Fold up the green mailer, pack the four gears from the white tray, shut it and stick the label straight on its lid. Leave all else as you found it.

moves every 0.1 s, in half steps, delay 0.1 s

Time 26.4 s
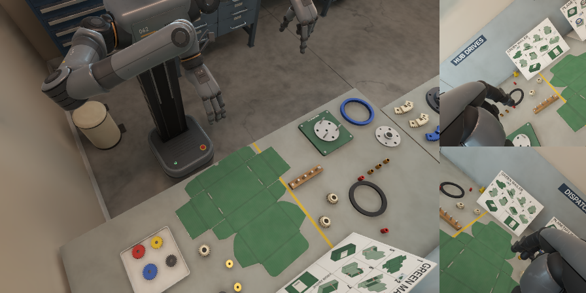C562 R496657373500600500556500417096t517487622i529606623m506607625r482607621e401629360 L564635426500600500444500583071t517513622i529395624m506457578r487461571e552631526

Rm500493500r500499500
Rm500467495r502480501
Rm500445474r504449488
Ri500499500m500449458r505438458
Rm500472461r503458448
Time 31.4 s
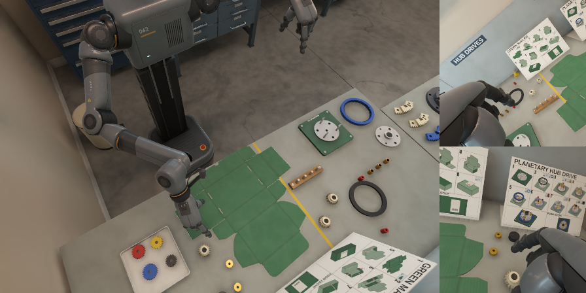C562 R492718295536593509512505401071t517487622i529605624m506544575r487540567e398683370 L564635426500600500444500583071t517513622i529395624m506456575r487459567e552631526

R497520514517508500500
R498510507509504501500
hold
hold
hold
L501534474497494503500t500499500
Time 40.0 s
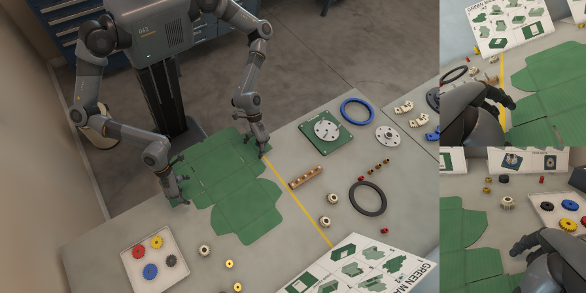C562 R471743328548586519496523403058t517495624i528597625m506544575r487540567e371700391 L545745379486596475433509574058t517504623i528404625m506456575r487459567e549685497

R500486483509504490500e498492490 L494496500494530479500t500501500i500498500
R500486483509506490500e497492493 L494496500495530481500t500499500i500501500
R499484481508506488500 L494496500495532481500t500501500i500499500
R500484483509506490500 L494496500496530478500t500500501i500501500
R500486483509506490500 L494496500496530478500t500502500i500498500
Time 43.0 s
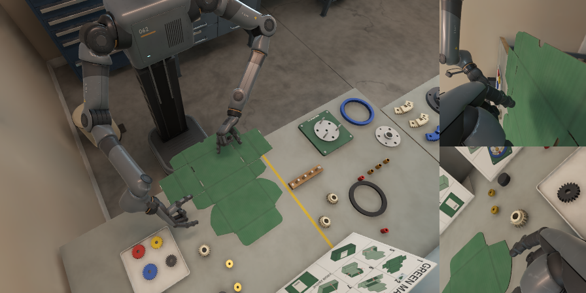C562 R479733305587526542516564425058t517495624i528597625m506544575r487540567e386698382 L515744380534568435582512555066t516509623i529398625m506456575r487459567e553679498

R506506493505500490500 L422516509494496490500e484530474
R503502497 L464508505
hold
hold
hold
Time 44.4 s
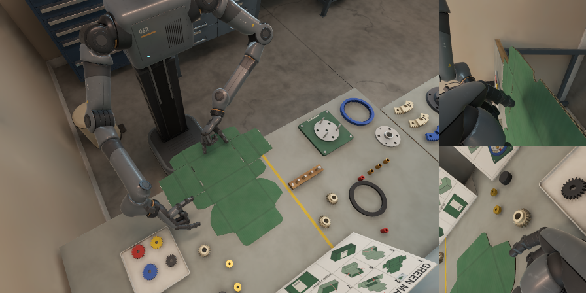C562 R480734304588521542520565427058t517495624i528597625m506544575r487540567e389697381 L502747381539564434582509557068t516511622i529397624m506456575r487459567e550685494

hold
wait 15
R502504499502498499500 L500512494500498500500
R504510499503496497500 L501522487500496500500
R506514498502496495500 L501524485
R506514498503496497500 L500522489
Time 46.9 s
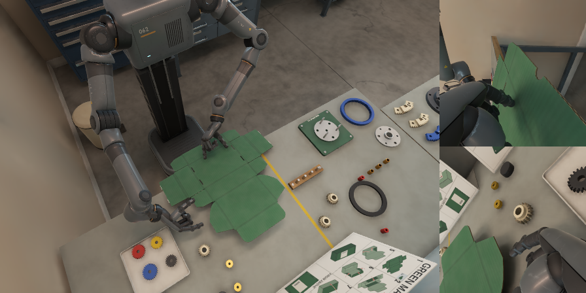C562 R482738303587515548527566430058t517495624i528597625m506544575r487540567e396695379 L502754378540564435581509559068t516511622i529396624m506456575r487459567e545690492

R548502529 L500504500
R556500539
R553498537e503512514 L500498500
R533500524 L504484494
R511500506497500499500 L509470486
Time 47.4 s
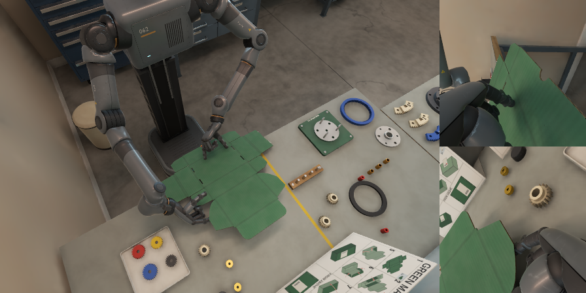C562 R494739311586514549528566431058t517495624i528597625m506544575r487540567e399697381 L502755378540564435580509559068t516511622i529396624m506456575r487459567e545691493

R500500500 L518468474
L521476466
R498498501497500499500 L524490463
L523504465
L518516474
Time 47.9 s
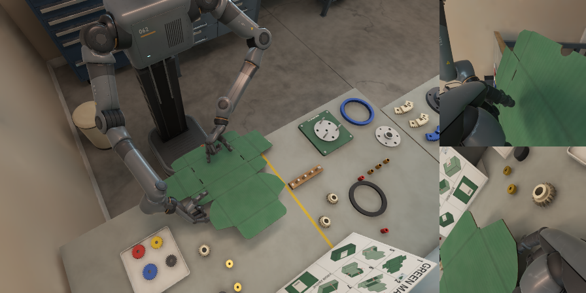C562 R495739311587514548529565429058t517495624i528597625m506544575r487540567e399698382 L507749370540564435581509559068t516511622i529396624m506456575r487459567e548686487

L509524486
R498498501497500499500 L503526492
R497494503495500498500 L502532499
R490482512487498494500 L504534499t502499501
R481466524477496490500
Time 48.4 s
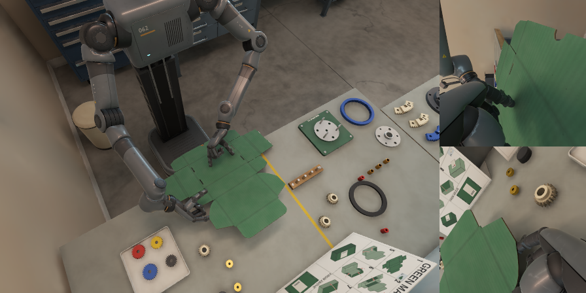C562 R494737313587514548530562427059t517495624i528598625m506544575r487540567e398698382 L509751368540563434580511559069t514512622i529397624m506456575r487459567e544691487

R474458533472494487500 Lt505498501
R474460538469494486500 Lt506498501
R469468542469494486500i500498501 Lt507498501
R468476544471492485500 Lt508497501
R467484549473492485500 Lt509497502i500499500
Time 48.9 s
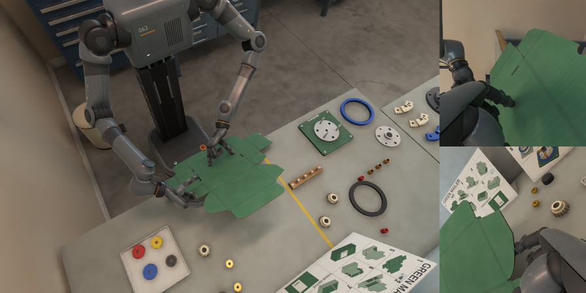C562 R485726324586519547539535415059t517495624i528598625m506544575r487540567e382706393 L508752368539563433581511558070t512513621i529397625m506456575r487459567e544692488

R466490550471492485500i500497500 Lt511496502
R466500550471492485500i500497500 Lt512495502
R465506548471492485500 Lt509496502i500501500
R465516548471492485500i500498500 Lt504491503i500505501m500500499r500500499
R465524548472490487500i500501500 Lt502489503i500508502m500500497r500500497
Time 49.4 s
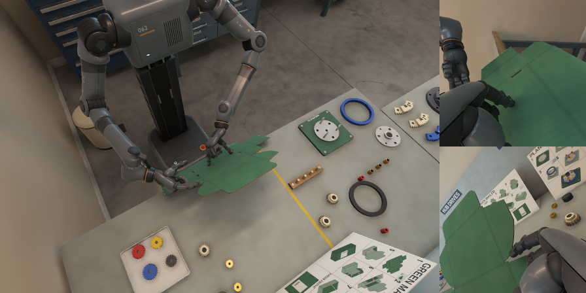C562 R475724339586521547547504412058t517495624i528595625m506544575r487540567e371711409 L507753369540564434581509558071t516514621i529397624m506456575r487459567e544691486

R466532545473490487500 Lt502491503i500505501
R466538545473492487500 Lt502490503m500500497r500500497
R466544545477492490500 Lm500500497r500500497
R469544542482494492500 Lt502486504i499508502m500500497r500500497
R483532522490496495500 Lt502485504i499510502m500500497r500500497
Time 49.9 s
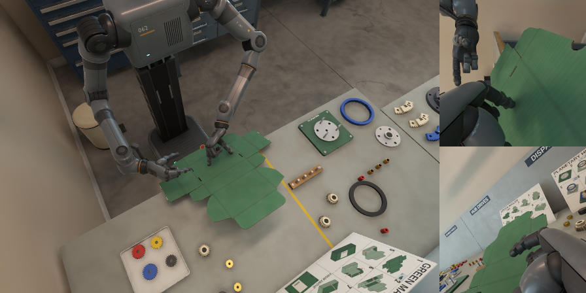C562 R464732354585524547552478417058t517495624i528597625m506544575r487540567e368714425 L507752369539564434581510558071t514515621i529398625m506456570r487459562e544691487

Lm500500497r500500497
R506506493 Lt503485504m500500497
Lm500500497r500499498
hold
hold
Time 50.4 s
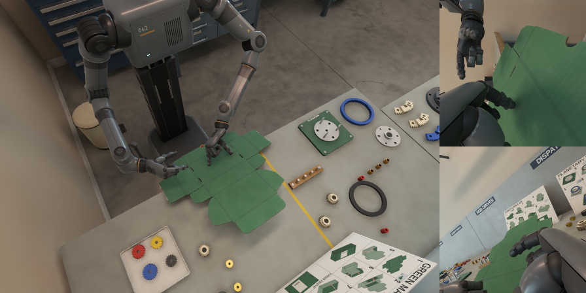C562 R462735356585524547552474419058t517495624i528597625m506544575r487540567e368714429 L507752369538564433581511557068t513512622i528399625m506456565r487459558e544692487

R505506490 Lt504490503i499507502m500499498r500499499
R506508487 Lt504495502i500504501
R508508488 Lt504500501i500502501m500499500r500499500
R507506491 Lt504501500i500501500m500501503r500500502
Lt504503500m500501504r500501503
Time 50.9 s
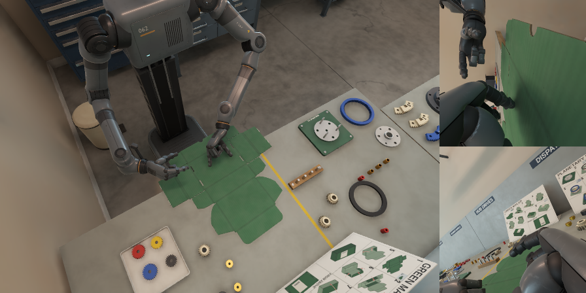C562 R463736355585524547552475419058t517495624i528597625m506544575r487540567e369714428 L508752368538564433581512557062t512505624i529399625m506455564r486457557e543692487

Li500500501m500501505r500501504
Lt505503500m500500504r500501504
Lt504504499i500499500m500500504
Lr500501502
R505502492503500501500 Lm500500502r500501502
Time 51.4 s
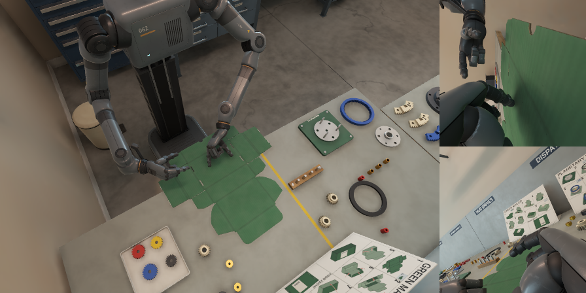C562 R463736355585524547552475419058t517495624i528597625m506544575r487540567e369714427 L508752368538563433581512557064t512507623i529395624m506456571r487459563e543693488

R520484469512502504500 Lm500500502
R538464443523506508500
R548458430529508515500 Lr500500501
R550466429532508516500
R547478433532510516500
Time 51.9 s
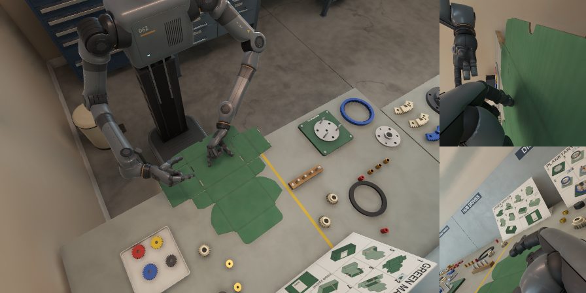C562 R471728345585522548551492414058t517495624i528597625m506544575r487540567e369713418 L508752368538563433581512557065t512507623i529395624m506456573r487460565e543693488

R547488433534510515500
R544498432534510515500
R539504429534508517500 Lm500500501
R526512428532508516500
R511518427529508515500
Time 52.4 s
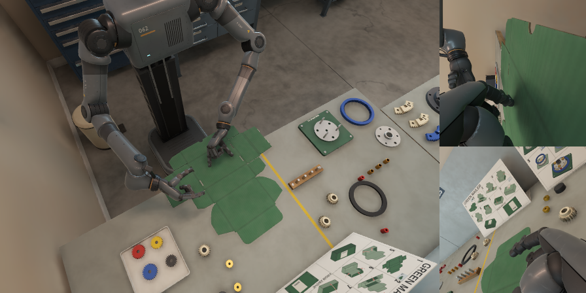C562 R482725328585519548543525414058t517495624i528597625m506544575r487540567e376708400 L508752368538563433581512557065t512507623i529395624m506456573r487460565e543693488

R484522436526506511500
R461520449518504508500t500501500 L507526497507496495500
R439516476505504502500t500504501i500496501 L507526497515496501500
R425510505492504497500t500501500i500499500 L511526496524496506500
R416510532484504493500t500503500i500497500 L513526495527496509500
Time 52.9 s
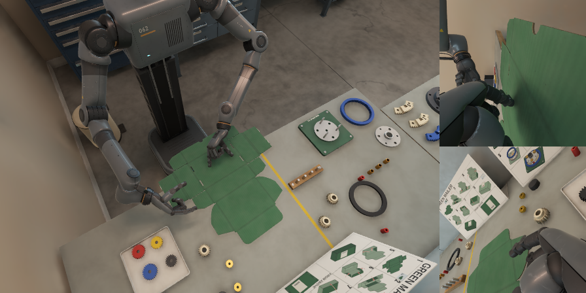C562 R473729317587517547538540416055t517497624i528595626m506544575r487540567e378703391 L508752367536567436581512558065t512507623i529395624m506456574r487460565e545690486

R415508547484504491500t500499499i500501499 L514526497530496510500
R420510559486502491500t500503500i500497500 L516526496530496510500
R426516563486500491500t500499500i500501500 L516526498530496510500
R435524570484500487500 L516526498528496511500
R443532575483498485500t500499500 L516526498528498511500
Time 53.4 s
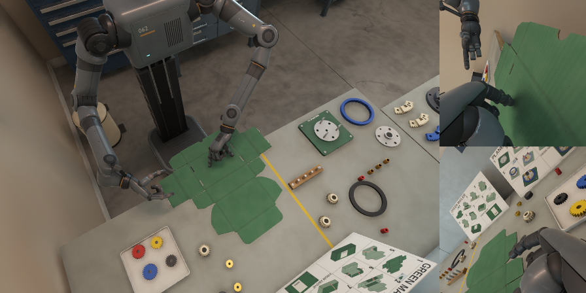C562 R450731332589517542537524410054t517498624i528594625m506544575r487540567e361707412 L508752367526584452580509560066t512507623i529394623m506456574r487460565e552673472

R449538580485496482500 L516526498528498511500
R454540580485494482500t500501500i500499500 L519526499528496511500
R457542583485494482500t500504501i500496501 L520526501527496513500
R458544580485496484500t500501500i500499500 L522526500524496512500
R471564569495498481500t500504500i500496500 L520524501518496508500
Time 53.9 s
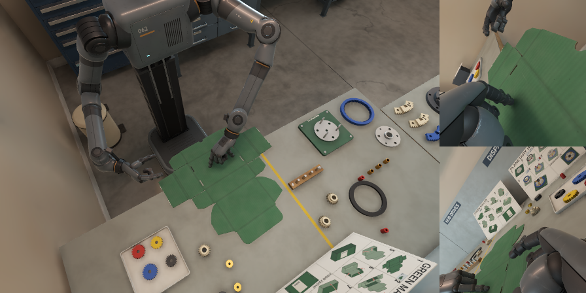C562 R436740354590510542542504409052t517500624i528592626m506544575r487540567e359711436 L508752366515595472579505561066t511507623i529393623m506456574r487460565e551656458

R490584553507498478500t500514500i499486500m500500497r500500498
R512590547510498477500t500501499i500499499m500500501r500500501 L515526505503498501500
R525582548511498479500t500503500i500497500m500500501r500500499e544518485
R543562552509498484500t500495499i501506499r500500501e523510487
R561544554507498491500e509504495
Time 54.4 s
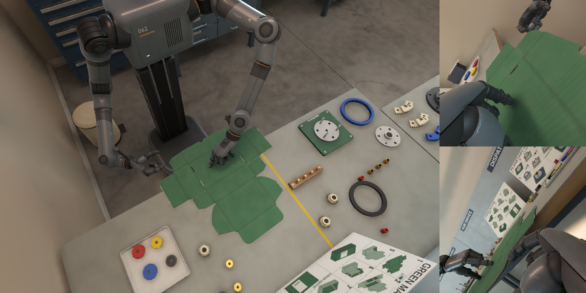C562 R436760370590490542542500409043t517506624i527586625m506544575r487540566e369715441 L508753366513596477579504562066t512506623i529392623m506456574r487460565e549651453

R573526556507498497500e504500509 L512524504
R582512556507498502500i500501500e501498519
R585504555506498504500e497498520
R582498552504498505500e510500526
R573492545503498503500e520502531
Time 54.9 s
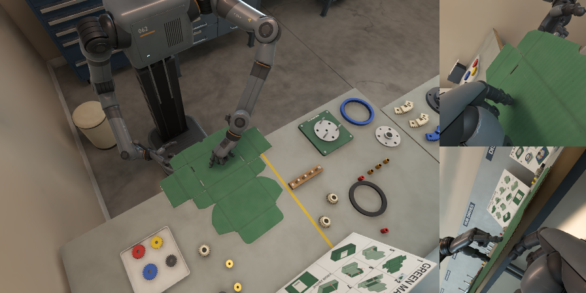C562 R456765385589485543544504410047t517503623i527590625m506544575r487540567e371715443 L508753366513596477579504562066t512506623i529392623m506456574r487460565e549651453

R564490538
R552484529501500504500
R540478521502500506500
R526470511509500514500
R519462504515502522500
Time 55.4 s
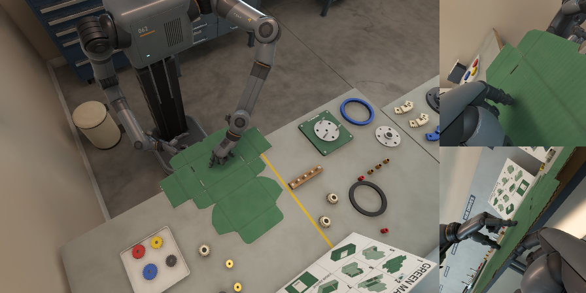C562 R469760394589487543544508411047t517503623i527590625m506544575r487540567e374715451 L508753366513596477579504562066t512506623i529392623m506456574r487460565e549651453

R514454497518504525500
R514450491518504525500
R515456488516504524500e418468431
R514464486511504517500e435470424 L508524505
R515470488509502512500e475486473
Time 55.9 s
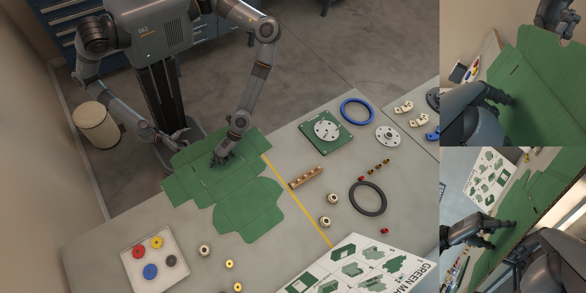C562 R472750393592501539537532413047t517503623i527590625m506544575r487540567e355707445 L509753366513596477579505562067t512508623i529393623m506456574r487460565e549652454

R518470487508502514500e515506533
R523464482510504520500e550522573
R528464472514506527500e575528578
R529470463516508530500e586530557
R529476459517508534500i500502500e577530516
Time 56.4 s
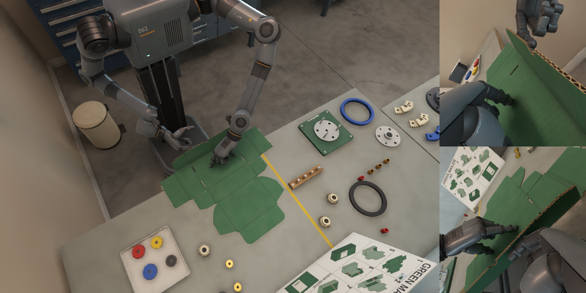C562 R476741388592513537527547416046t517503623i527588625m506544575r487540567e360709452 L509753366513596476578505562067t512508623i529393623m506456574r487460565e549652454

R532482456517508534500e562530476
R534490455515508535500i500504500e549528449
R534496455515508535500e544526432
R533502457515508533500i501505500e542522426
R523506470510506522500i501506499e527512449
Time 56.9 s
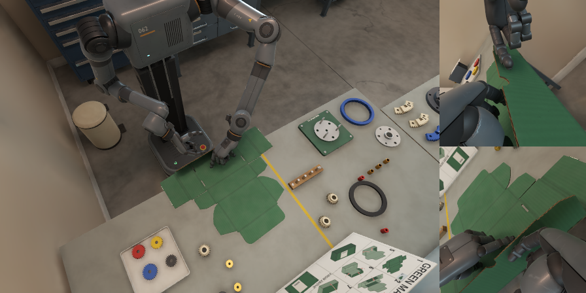C562 R484737378588534534505564424045t517503623i527586625m506544575r487540567e375716446 L509753366513596476578505562067t512508623i529393623m506456574r487460565e549652454

R508506486i501507499e506502476
R478504498500494504500e468494484
R452502503497488503500i501507499e443486485
R438504505496484501500
R438508505496482501500
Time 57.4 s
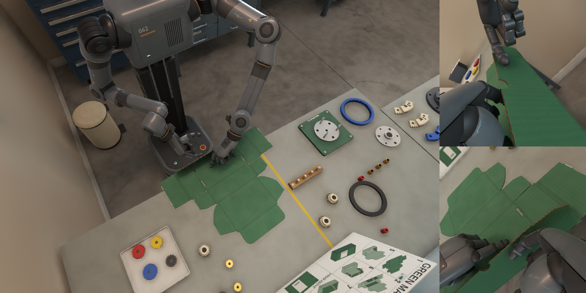C562 R480736377584540537503565424047t517503623i528590625m506544575r487540567e372716437 L509753366513596476578505562067t512508623i529393623m506456574r487460565e549652454

R438512507488480502500
R439514508478478500500i500502500
R440512506476476499500
R442506501474478499500i500499500
R445498496473478497500
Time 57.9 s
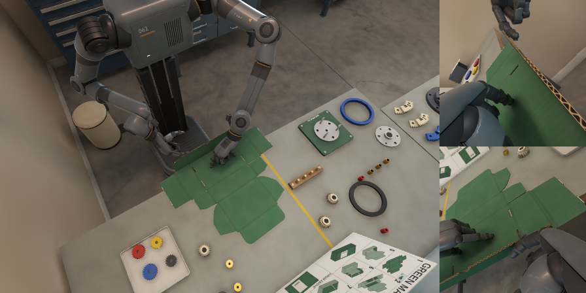C562 R463738380576547545518551416049t517503623i528594625m506544575r487540567e355708439 L509753366513596476578505562067t512508623i529393623m506456574r487460565e549652454

R446490488471478498500i500497500
R452486480471480498500
R456484474472482500500
R466486468472484504500i500499500
R476488460469486510500
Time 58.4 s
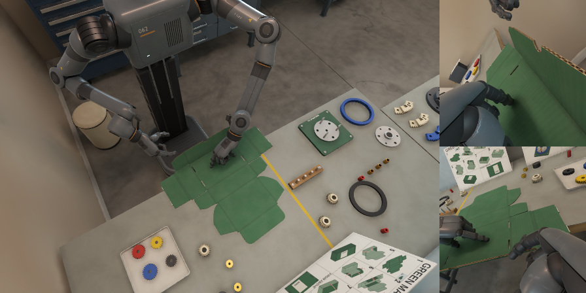C562 R449735376568558544534527410047t517503623i528591625m506544575r487540567e340696437 L509753366513596476578505562067t512508623i529393623m506456574r487460565e550652454

R485490456468488512500
R491494454470490511500
R496498467481494507500
R501500487493498503500
hold
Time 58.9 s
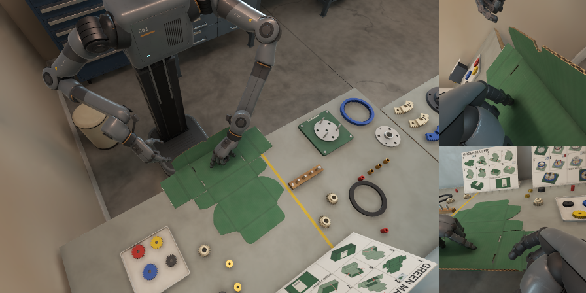C562 R445733367559573534541509409047t517503623i528590624m506544575r487540567e337692430 L509753366513596476578505562067t512508623i529393623m506456574r487460565e550652454

R502502499
R504502494503502501500t500499500
R513494461512510498500t500498500i500501500 L508514510
R526486422524518495500t500499500 L507502512502496499500
R533482402528524494500t500498500i500502500 L502494516502494499500
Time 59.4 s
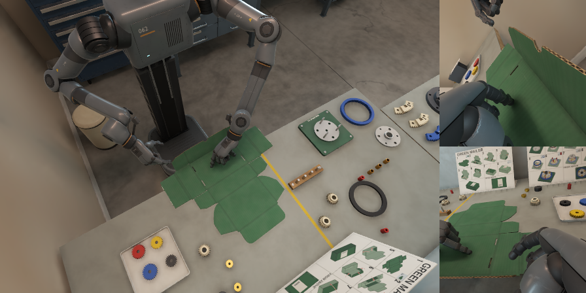C562 R447732362562570535537514408048t517502623i528591624m506544575r487540567e339694428 L510752366513596477578504562067t513508623i529393623m506456574r487460565e550652454

R535482401528524494500t500499500i500501500 L495488519502494499500t503501500
R536484405529524493500t500497500i500503500 L487486528
R540488408529522493500t500499500i500500501 L479490534t501501500i500499500m500500501r500500502
R548496413531520490500t500497500i500503500 L477498535
R556504416532518488500t500499500i500501500 L478506532
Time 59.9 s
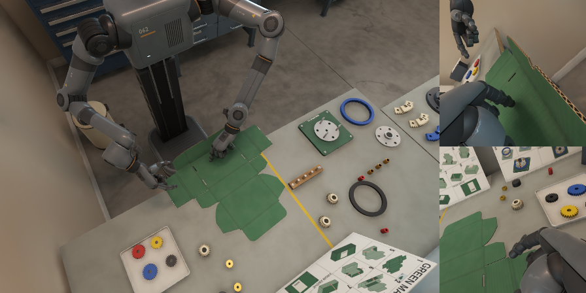C562 R457728336574555539520538410052t517500623i528593625m506544575r487540567e353701408 L507750373514597478576504565067t517510623i529396624m506456574r487460566e553649459

R561510419532516488500t500497500i500503500 L485512523
R563514424532514488500t500499500i500501500 L491516514
R561518431530512489500t500497500i500502500 L494516507i500499500
R559524437525510488500 L497518503
R555530449518508487500 L499518503
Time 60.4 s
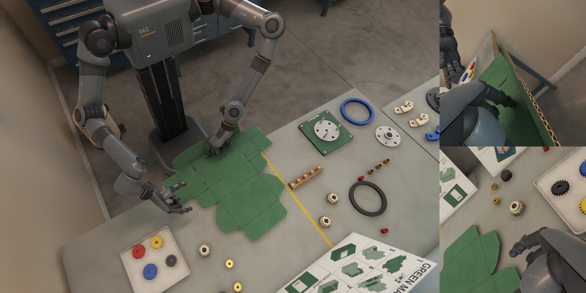C562 R474730315584533543516561423057t516496623i528596625m506544575r487540567e375702391 L504753377514597478576504565068t517511623i529396624m506456575r487460567e554652462

R553536458511504483500 L500516500
R548542464508502482500 L500512500
R544542470507502484500
R528528483505502490500 Li500501500
R510512494 L500500500500500500500
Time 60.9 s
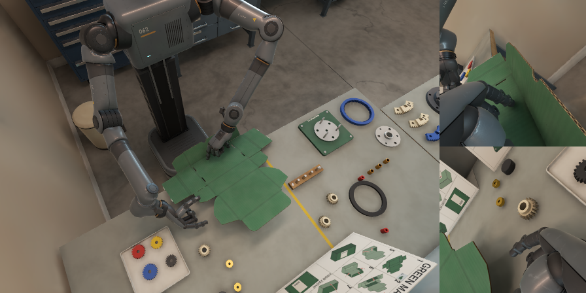C562 R488739305589514544524566429058t516495623i528597625m506544575r487540567e396698382 L504756377514597478576504565068t517511623i529396624m506456575r487460567e553655462

hold
hold
hold
Li500501501
R498500501
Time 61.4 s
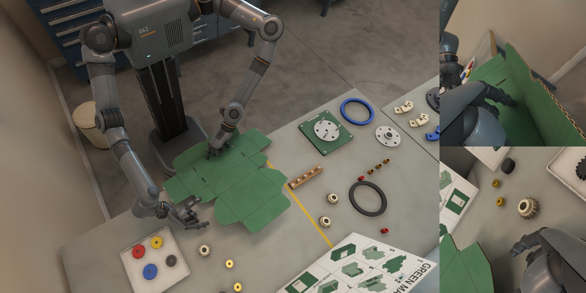C562 R488740305589514543524566429058t516495623i528597625m506544575r487540567e399698381 L504755377514597478576504565068t517511623i529396624m506456575r487460567e553655462

R497498503
R496496506 Li500502500
hold
hold
R500500500 Li500503501
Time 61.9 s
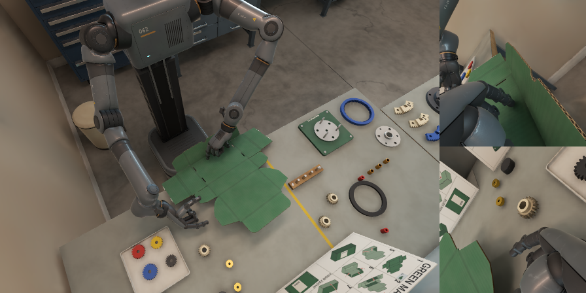C562 R487739306589514543524566429058t516495623i528597625m506544575r487540567e397698382 L504755377514597478576504565068t517511623i529396624m506456575r487460567e553655462

Li500504501
R503500503 Li499506502
R520502512500496500500 Li499507502
R538504520502494499500 Li499508502
R548502524501492497500
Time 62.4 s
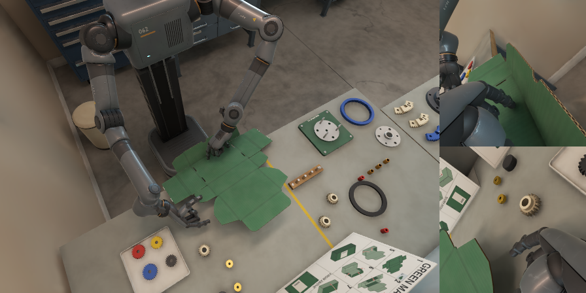C562 R490739307588514545525566430058t516495623i528597625m506544575r487540567e398698382 L504755377514597478576504565066t517511623i528400625m506456575r487460567e553655462

R549502526499492498500 Li499506501
R548502524500494500500
R541502523502494499500 L500498500i500504501
R525500514 L501488502497498499500i500504501
R507500506500498500500 L503476503497496497500
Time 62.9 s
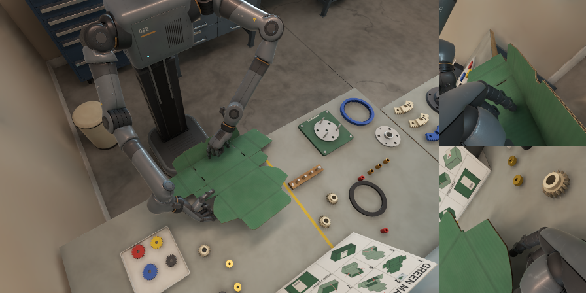C562 R502740314586512550531567432058t516495623i528597625m506544575r487540567e405698382 L504755378514596478576504565063t517511623i528405626m506456575r487460567e553655462

L507472502494496496500i500499500
R496500501498498501500 L507472497492498495500i501493499
L509480490485500489500i501490498
L512486482478500483500i501492498e506526526
R500498500 L513492478473500480500e501546530
